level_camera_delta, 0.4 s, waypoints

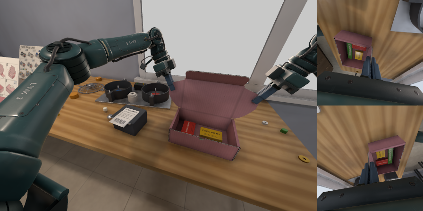R 356 218 371, -41 90 15, -38 -2 -92, 2. L 63 222 486, 40 90 -17, 35 2 94, 2. Base. Head 21 33. Camera 1197, 0 55 84, 100 0 0

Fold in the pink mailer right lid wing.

R491502484503536499498 L496502481503464500498 B500500500 E499500
